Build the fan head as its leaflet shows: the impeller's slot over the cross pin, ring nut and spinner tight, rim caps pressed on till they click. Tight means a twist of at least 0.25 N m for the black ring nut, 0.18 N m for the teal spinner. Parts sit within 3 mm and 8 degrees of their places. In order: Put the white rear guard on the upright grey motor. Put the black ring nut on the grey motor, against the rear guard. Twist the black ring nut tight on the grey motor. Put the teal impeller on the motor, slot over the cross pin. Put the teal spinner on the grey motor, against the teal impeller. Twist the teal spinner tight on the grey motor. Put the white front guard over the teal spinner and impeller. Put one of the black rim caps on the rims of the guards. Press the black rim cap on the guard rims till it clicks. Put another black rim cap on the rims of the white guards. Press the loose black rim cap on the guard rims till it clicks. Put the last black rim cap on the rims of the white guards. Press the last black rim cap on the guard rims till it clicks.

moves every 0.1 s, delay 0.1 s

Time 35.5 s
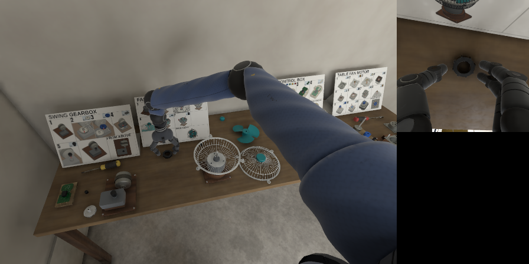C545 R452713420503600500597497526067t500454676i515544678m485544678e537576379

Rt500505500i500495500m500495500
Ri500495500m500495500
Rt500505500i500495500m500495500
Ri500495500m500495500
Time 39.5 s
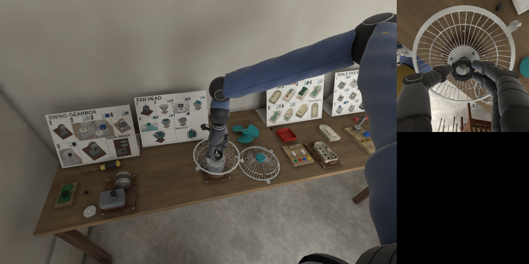C545 R520681393502600501557498582043t500466676i515529677m485533678e610542370

hold
hold
R499499499
R498499499
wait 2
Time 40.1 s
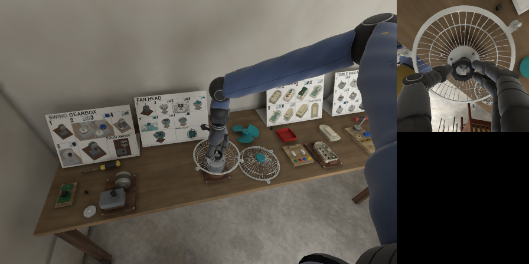C545 R520681393502600502557498582043t500466676i515529677m485533678e610542370

hold
R499499499
R499501500
R499503501
R498504501
R498504501
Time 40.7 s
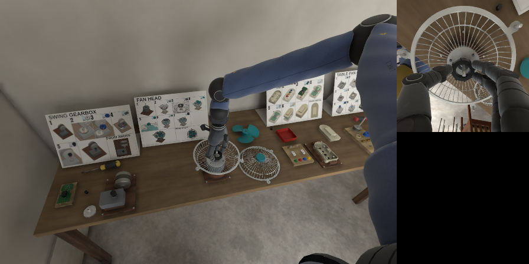C545 R520683393502600501557498582043t500466676i515529677m485533678e610543370

R498504500
R499503500e498502501
R499503500501500501500e500501500
R499503500e499504500
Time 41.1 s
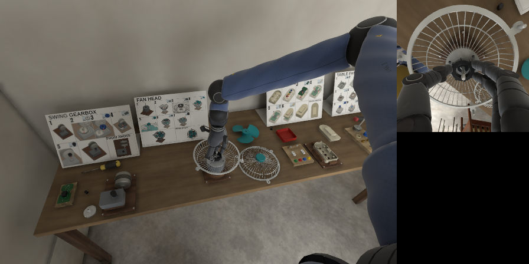C545 R519685394502600501557498582043t500466676i515529677m485533678e609544370

R499505499
R499504499
R499503499
R499503498
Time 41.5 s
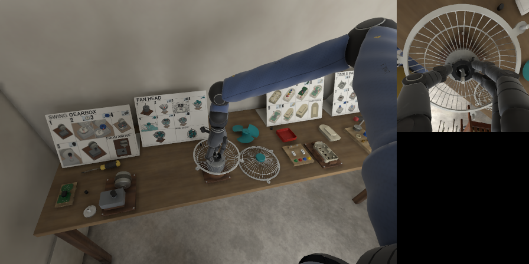C545 R519687394501600502557498582043t500466676i515529677m485533678e609545370

R499501498
R499498499
hold
hold
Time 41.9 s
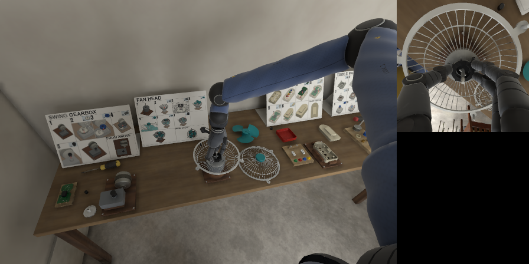C545 R519687394501600502557498582042t500466676i515528677m485533678e609545371

hold
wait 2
R499499499500521499500
R499499500500541499500t500524493m500477494
R500500500500550500500
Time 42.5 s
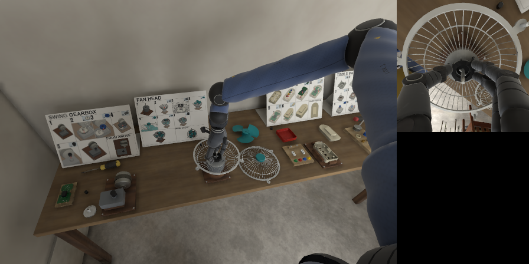C545 R519687394501600502566498575042t500466675i515528677m485533678e609546371

R500500499501551500500
R500500499501552500500
R500500499500552499500
R500500499500552500500
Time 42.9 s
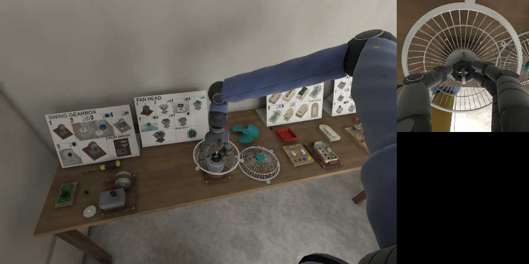C545 R520687395502600501599498512042t500467676i515528677m485534678e611552370

R500500498500552500500e502509499
R499499498501552500500
R499499498501552500500
R499500498500552500500e507514496
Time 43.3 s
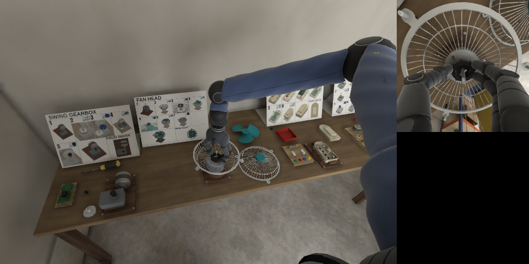C545 R521688395503600499581497442042t500466676i515528677m485534678e612556369

R498500498500552501500
R498500498501551500500
R498500498501552500500e507512496
R497500498501552500500
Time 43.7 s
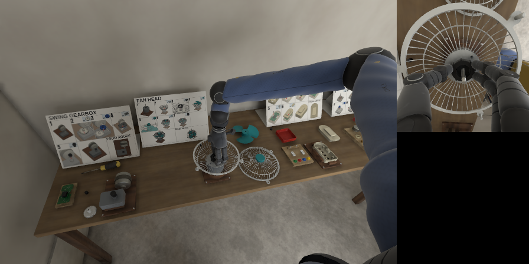C545 R521689394502600497520497402042t500466676i515528677m485534678e614562368

R497500498501552500500
R497500499501551500500e508511495
R496500499502550500500
R496500499502550500500
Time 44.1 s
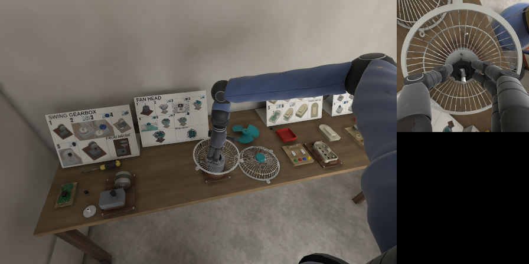C545 R521688394500600497449497414042t500466676i515528677m485533678e617565366

R496500499501550500500
R496500500501549500500e505510496
R496500500501549500500e503508497
R496500500502550499500e501509498
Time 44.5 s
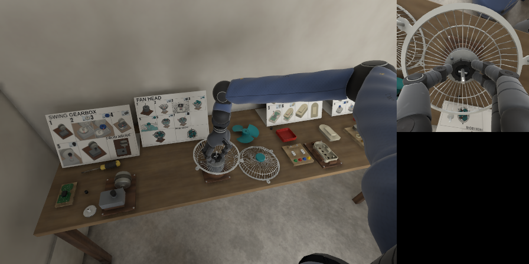C545 R521688393498600498405498469042t500465676i515528676m485533678e619569365

R497500501501550499500e501510498
R497500501501549499500
R497500501501549500500
R497500501501549500500e500509498
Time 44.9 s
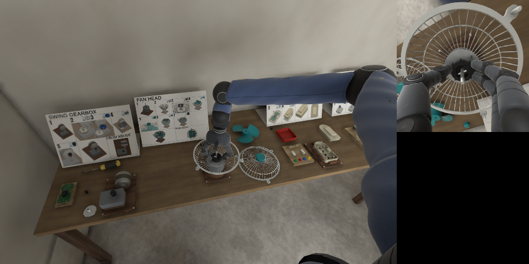C545 R520688393498600500408498538042t500465677i515527676m485532678e620573364

R498501501501549499500
R498501501500550499500
R498501501500548499500t500520495i500489497m500484496e498507500
R498501500500537499500t500507499i500496499m500495499e497495503
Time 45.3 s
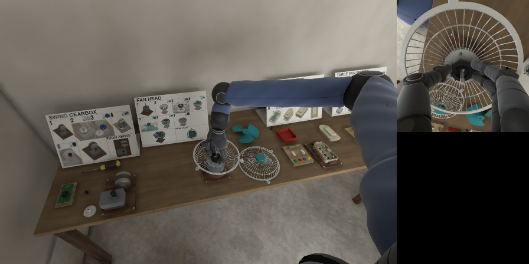C545 R519688394499600501455498589042t500464677i515527676m485532678e620576363

R498501499501523499500t500499500i500501500m500501500e497489504
R499501499500511500500t500498500i500502500m500502500
R499501499500504500500t500497500i500503500m500503500
Rt500496500i500504500m500504500
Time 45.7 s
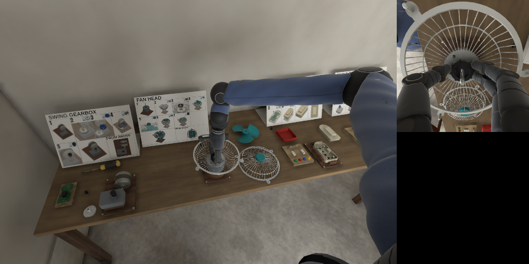C545 R519688394500600502491498600046t500462677i515528676m485534678e619573364

Rt500491500i500513501m500510500
Rt500493500i500513502m500508500
Rt500497500
R500498498
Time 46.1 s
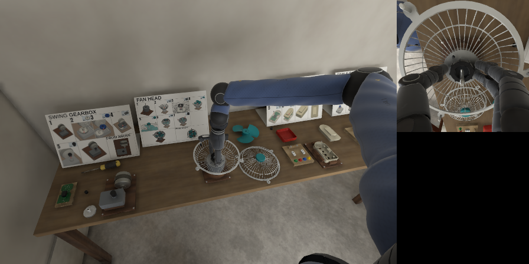C545 R519689394500600502492498600062t500455677i515538677m485541678e619574364

Ri500502500
hold
hold
R500498499500480500500e501496500
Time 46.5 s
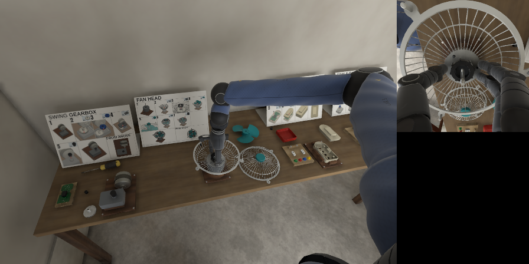C545 R519689394500600502492498600066t500455677i515543678m485543678e619574364

R500498499500460500500
R500498499500451500500
R500499499500451500500e503492500
R501499500500450500500
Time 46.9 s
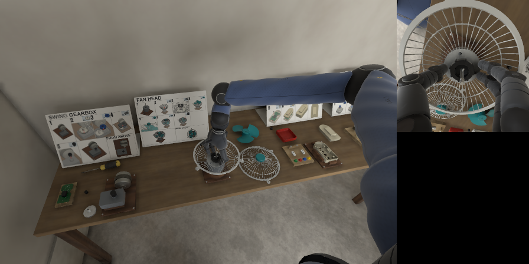C545 R520689394499600501442498581066t500455677i515543678m485543678e619572364

R501499500500450500500
R500498499500451500500e500492501
R499498500500451500500
R499498500500451500500e496490503
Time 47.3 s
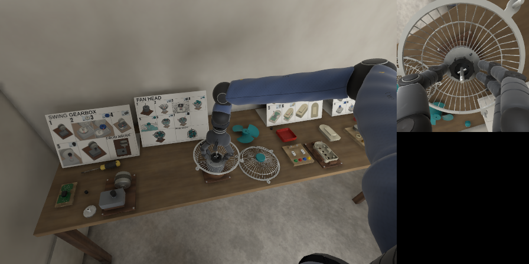C545 R520688394498600501403498523066t500455677i515543678m485543678e619568365

R500499500499451500500
R500498500500451500500
R500499499500450500500e498492502
R499499499500450500500
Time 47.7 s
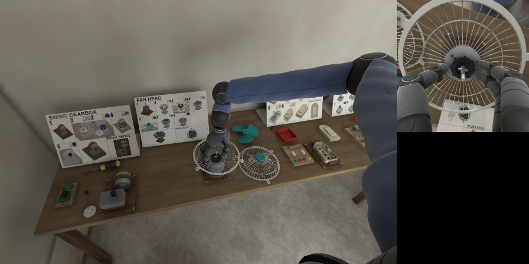C545 R520689394499600499412498453066t500455677i515543678m485543678e618564366

R498498500500451500500e494489504
R498499499500451500500
R498498499500450500500
R498498499499450500500e492491504
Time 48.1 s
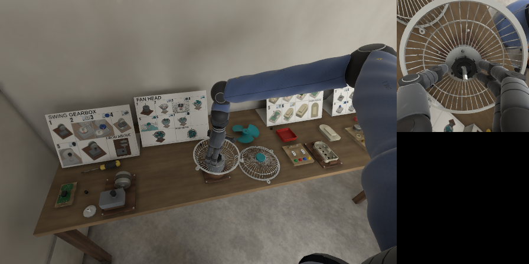C545 R520688395500600498464498407066t500455677i515543678m485543678e615559368

R499499498500449500500
R499499499500449501500e493488504
R499499498500448500500
R498497498500448500500
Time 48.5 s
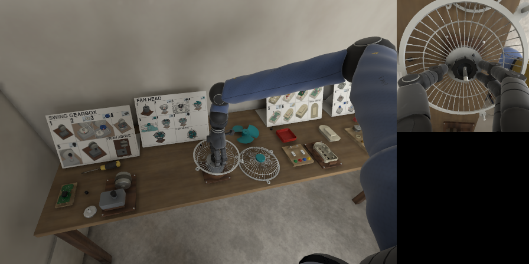C545 R520689395501600498537498407066t500455677i515543678m485543678e612555369

R498497498500448500500e494489503
R500499497500449500500
R499498498500449501500e494487502
R499499497500448501500
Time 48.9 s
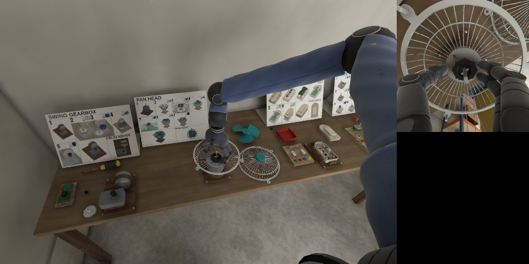C545 R520689394502600499590498457066t500455677i515543678m485543678e609550371

R500498498500451500500t500505500i500495500m500495500
R500499498500464500500
R500499498500478500500t500506500i500495500m500495500
R500499499500490500500t500506500i500495500m500495500
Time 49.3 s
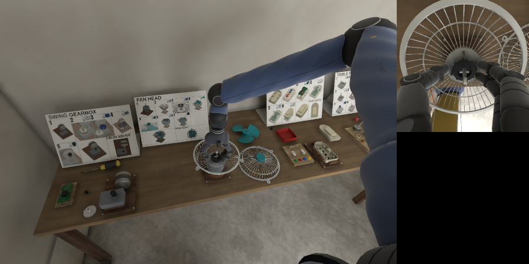C545 R520689394502600501599498517058t500459677i515539678m485539678e607545371

R499498499t500506500i500495500m500495500
Rt500506500i500495500m500495500
Rt500501500i500495500m500499500
R499499499500505500500t500502499i500499500
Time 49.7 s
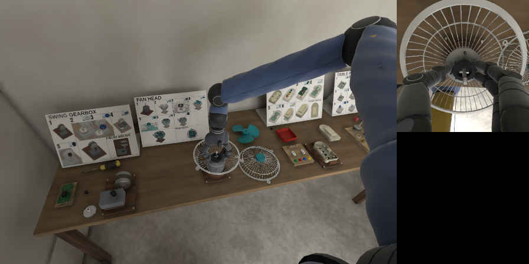C545 R520689394502600501598498522050t500463677i515535678m485537679e607544371

R499499499500523500500t500512497i500492498m500491498e503506499
R500499499500541500500t500523493i500485496m500483496
R499499499500550500500
R499499499500552500500t500518495m500484497e506513498
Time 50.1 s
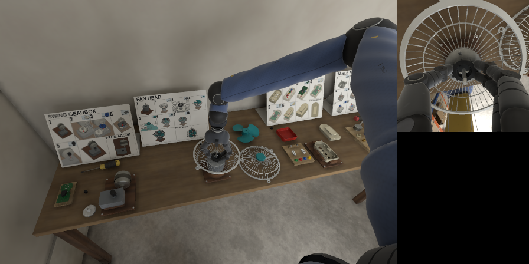C545 R520687394502600500599498483045t500467676i515532678m485537678e607545371

R499498498500552500500t500518495i500486497
R499498498500552500500t500518494i500485496m500483496
R499499498501552500500t500519494m500482496
R498498498501551499500
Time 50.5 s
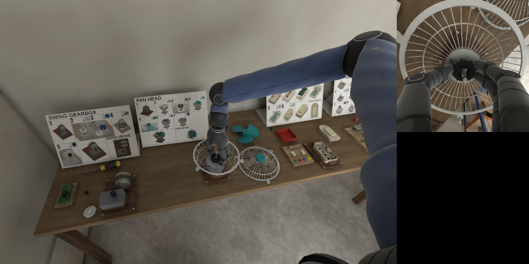C545 R520689394501600498561498421044t500468676i515532678m485537678e610552370

R498498498500551499500t500521493i500484496m500481495e506512497
R498498499500552500500
R498498499500552500500t500524492i500482495m500480495e508513496
R498498499500552500500
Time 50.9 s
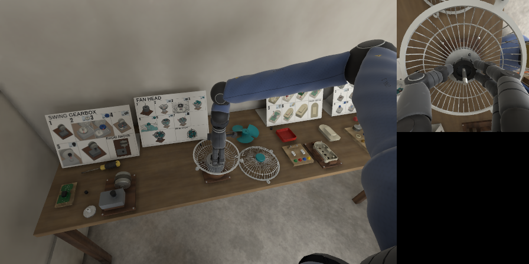C545 R521689394500600498492498400044t500468676i515532678m485537678e614557368

R497498499500552500500t500524492i500481495m500479495e507510496
R497499500500552500500t500525491m500476494
R497499499501552499500
R497498500501551499500
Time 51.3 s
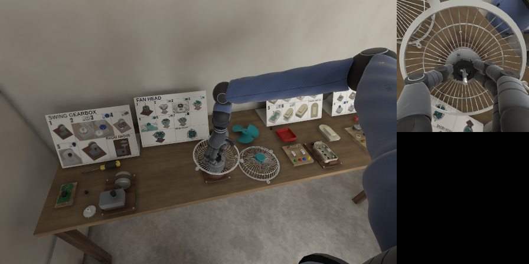C545 R521689394498600498427497432044t500468676i515532678m485536678e617561367

R497498500501550500500e506510496
R497498500501550500500
R497498501501550499500
R498498501500550499500e502509498
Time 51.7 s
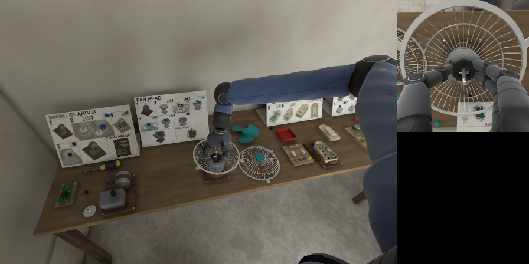C545 R521689393498600499401498487043t500468676i515531678m485536678e619566365

R498498501500550500500t500527490i500482495m500480495
R498498500501550500500
R499498500501550500500e503508497
R499498501501550500500
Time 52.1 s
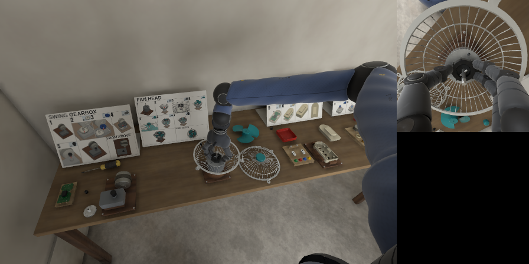C545 R521689393498600501421498562044t500467676i515530678m485535678e620570364

R499498501500550499500
R499498500500545499500t500516495i500490497m500486497e498502501
R500498500500533499500t500502500i500499500m500495499e497492503
R500497500500519500500t500499500i500501500m500498499e498487503
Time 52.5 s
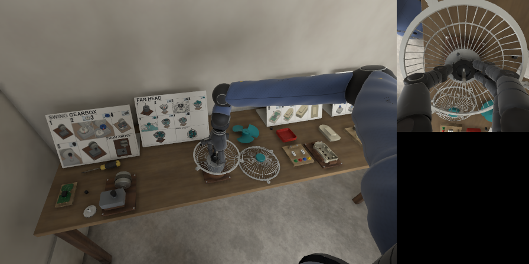C545 R520689393499600502475498597044t500467676i515531678m485536678e620572364

R500497500500508499500t500497500i500502500m500503500
Rt500497500i500504500m500504500
R501498499t500493500i500510500m500507500
Rt500490500i500513500
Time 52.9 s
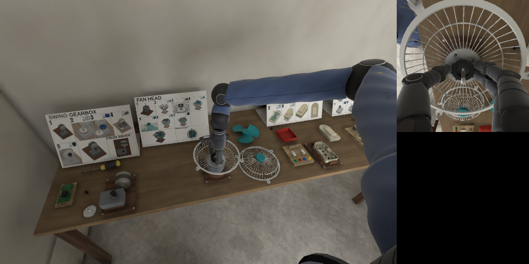C545 R520689393500600502486498599051t500463677i515533678m485539678e619568365

Ri500513500m500503500
Rt500496500i500506500m500501500
R498499499500491500500i500501500
R499499499500473500500t500501500i500498500
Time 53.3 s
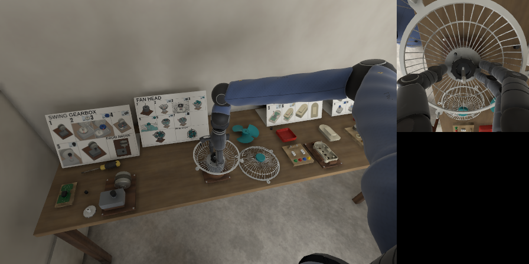C545 R520689393500600502485498599068t500454677i515546678m485543678e619568365

R500499499500457500500
R501498499500451501500e503493499
R500498499500450501500
R500498499500451500500e500491501
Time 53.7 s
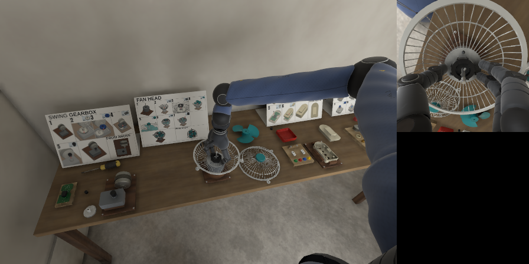C545 R521689393498600501431498573067t500455677i515544678m485543678e619567365

R500498500500451500500
R499498500500450500500e498491502
R499499500500450500500
R499498500500451500500e496489503
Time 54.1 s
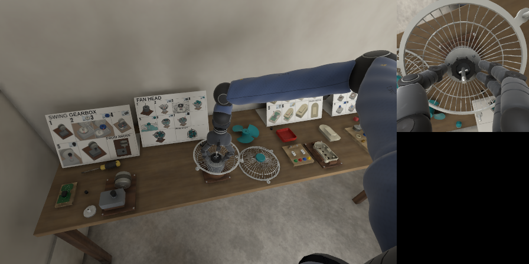C545 R521689394498600500400498509067t500455677i515544678m485543678e618563366

R500498500500451500500
R499498500500451500500
R499499499500451500500e493490504
R499499500500450500500
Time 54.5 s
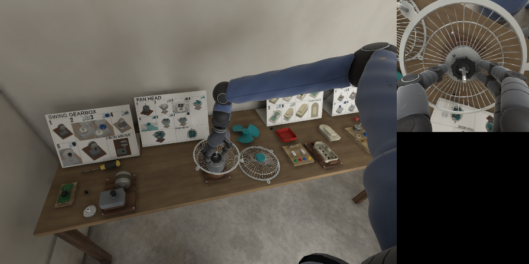C545 R521689394498600499419498442067t500455677i515544678m485543678e616558367

R498498500500450500500
R498498499500450500500
R498498499500450500500
R498498499500449501500e491485504
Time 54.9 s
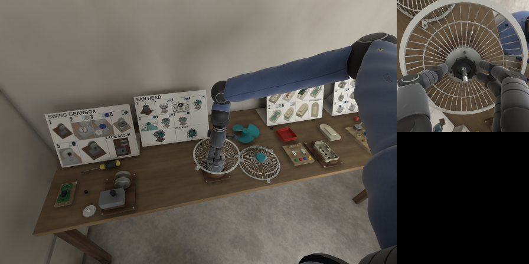C545 R520688394500600498478498402067t500455677i515544678m485543678e613553369

R498498499500448501500
R498498499500448500500
R499500497500448500500e492491503
R498498498500448500500
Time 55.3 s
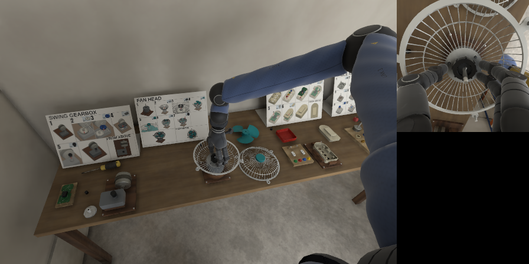C545 R520690394501600498542498409067t500455677i515544678m485543678e609549370

R498498498500448500500e492486503
R498498498500448501500
R500498498500448501500e492486502
R500499497500448500500
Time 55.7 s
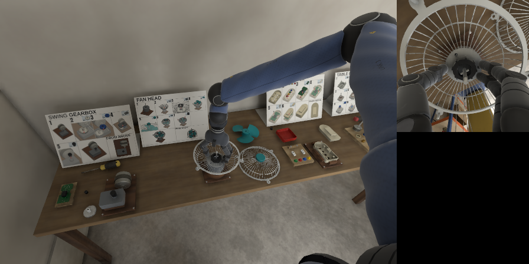C545 R520689394502600499596498472067t500455677i515544678m485543678e605542372

R499497498501456500500t500505500i500495500m500495500
R499499498500470500500e504508499
R500498498500483500500t500505500i500495500m500495500
Rt500505500i500495500m500495500e508510498
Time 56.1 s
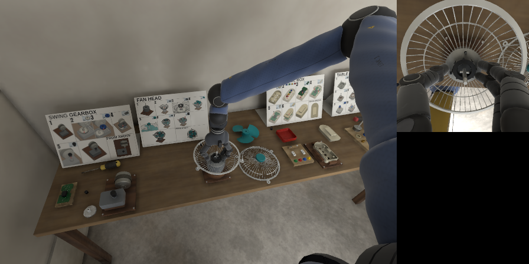C545 R520689394502600500596498527059t500459677i515540678m485540678e604539372

R499498499t500505500i500495500m500495500
Rt500505500i500495500m500495500
Rt500500499i500495500m500495500
Rt500499500i500495500m500499500
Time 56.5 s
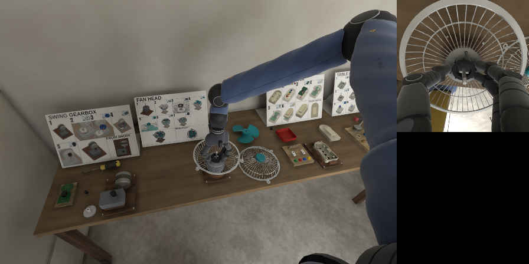C545 R520689394502600500595498530051t500462677i515535678m485536678e605541372

R499499499500503500500t500501500i500499500
R499499499500521500500t500512498i500494498m500492498
R499499499500540500500t500522494i500486496m500484496
R499499499500550500500t500524492i500483495m500480494e507514498
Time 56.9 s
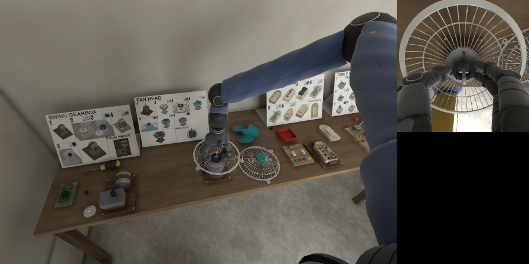C545 R520689394502600500599498511047t500465676i515533678m485537679e605542372

R499499499500553500500t500519494i500485496m500481496
R499498499500553500500t500521494i500483496m500479495
R499498498500553500500
R498498498501552500500t500522493i500482495m500478494
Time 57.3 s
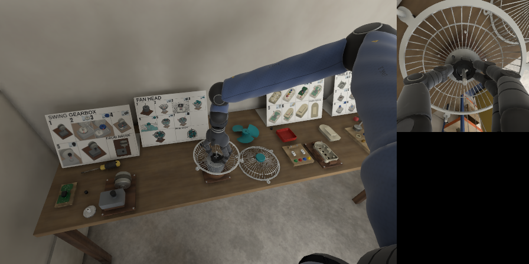C545 R520689394501600498580498440044t500467676i515531677m485536678e609548370

R498498498501553500500m500477494
R498498499500553500500t500523492i500481495e506511498
R498499499500553500500t500525492m500476494
R498499499499552500500
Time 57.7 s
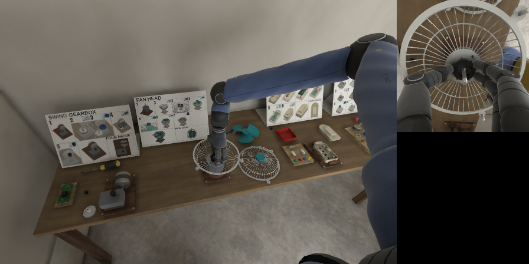C545 R520688394500600499527499404044t500467676i515532678m485536678e612553369

R498499499499552500500e505514497
R497499500499551500500
R497499500500551500500
R497499500501551500500e507512496
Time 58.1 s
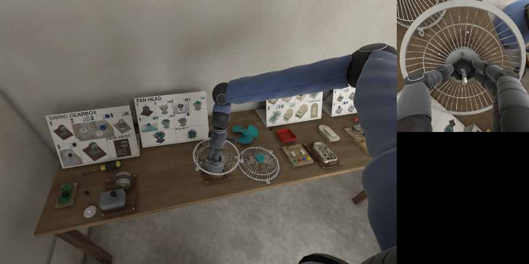C545 R521690394499600498448497415044t500468676i515531678m485536678e615559368

R497498500501551499500
R497498500500550500500
R497498501500550500500e507509496
R498498501501551500500
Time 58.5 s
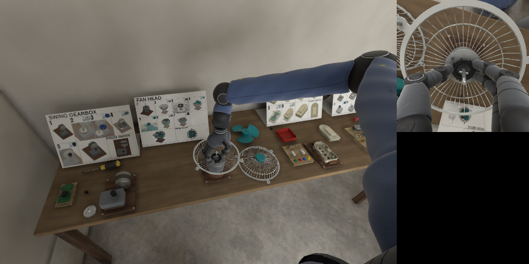C545 R521689393498600499405498470043t500467676i515531678m485535678e618563366

R498498501501551500500
R498499501501551500500e503511497
R498498501500551500500
R499498501500551500500
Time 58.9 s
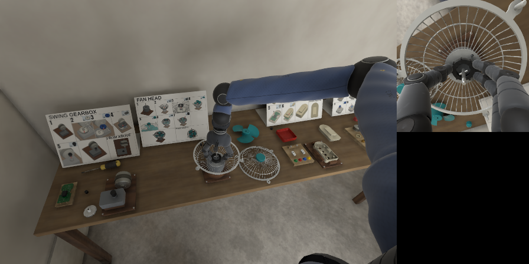C545 R521689393499600501409499541045t500465677i515530678m485535678e619567365

R500499500501551500500e503510497
R500498500501551500500
R500498500501548500500t500519494i500488496m500483496e502506498
R500499500500537500500t500506499i500497499m500492498e499497501
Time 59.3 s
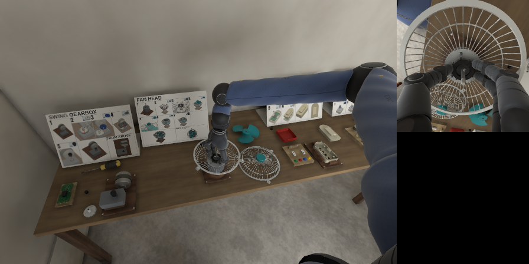C545 R520689393499600502458498591046t500466677i515529678m485539680e620570364

R501498499500523500500t500499500i500501500m500496499e497488503
R501498499500511500500t500497500i500502500m500502500
Rt500496500i500503500m500503500
R501499499t500496500i500505500m500504500
